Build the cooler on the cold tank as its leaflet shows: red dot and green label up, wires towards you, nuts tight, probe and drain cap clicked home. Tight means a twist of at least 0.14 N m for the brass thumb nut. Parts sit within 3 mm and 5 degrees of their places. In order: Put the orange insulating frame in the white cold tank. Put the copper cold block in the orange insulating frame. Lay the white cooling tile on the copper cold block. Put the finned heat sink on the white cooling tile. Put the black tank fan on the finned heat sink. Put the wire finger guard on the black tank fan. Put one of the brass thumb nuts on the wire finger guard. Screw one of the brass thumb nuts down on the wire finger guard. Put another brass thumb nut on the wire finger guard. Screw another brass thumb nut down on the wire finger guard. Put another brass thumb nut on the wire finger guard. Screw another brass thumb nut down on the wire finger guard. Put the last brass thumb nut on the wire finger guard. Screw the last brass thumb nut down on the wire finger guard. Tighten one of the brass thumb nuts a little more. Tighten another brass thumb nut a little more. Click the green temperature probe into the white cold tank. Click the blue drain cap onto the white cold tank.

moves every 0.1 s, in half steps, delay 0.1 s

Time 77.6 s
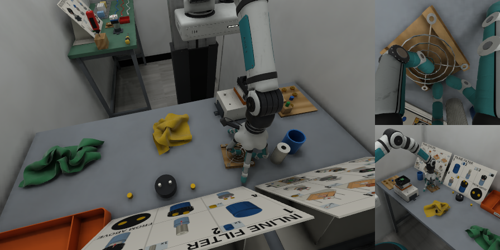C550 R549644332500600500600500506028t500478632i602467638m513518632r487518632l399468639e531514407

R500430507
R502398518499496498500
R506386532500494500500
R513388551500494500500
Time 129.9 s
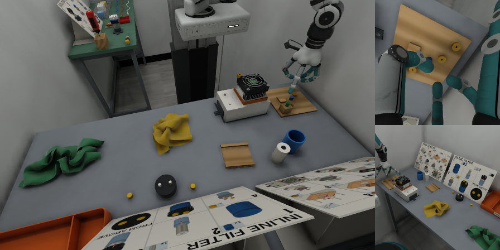C550 R619628410500600500599500486029t500477632i608465634m513518632r487518633l387463629e566489448

R502542499500472500500
R497516499500490500500
R498500501
hold
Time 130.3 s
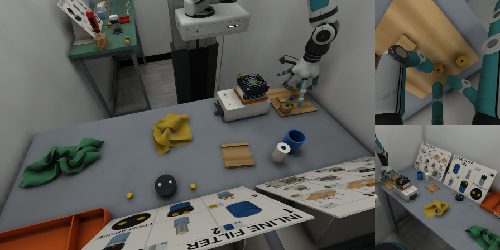C550 R620636410500600500600500505029t500477632i608465634m513518632r487518633l387463629e569493446

hold
hold
R508518497499488498500
R517536494499478498500
R513542494500484500500
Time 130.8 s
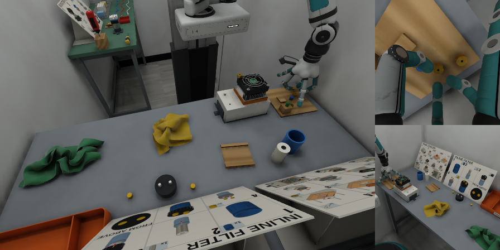C550 R621639410500600500600500510029t500477632i608465634m513518632r487518633l387463629e571497445

R503532498500494500500t500501500i505498495m499499500r501498499
R497516502t500505500m497496500r503496499
Rt500508500r503496500
Rt500504500m497496500r503496500
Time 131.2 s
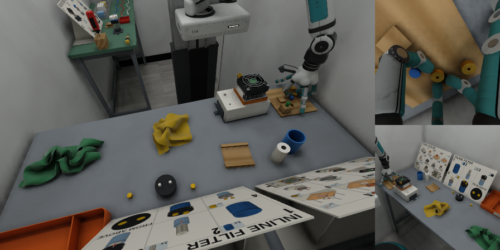C550 R623645409500600500599500515024t500480632i609465633m512516632r488516632l387463629e573500444

Rt500504500m497496500r503496500
Rt500504500m497496500r503496500
Rt500501499i503499498m500499499r500499499l502500501
Rt500501498i500500499r500500498l505501504
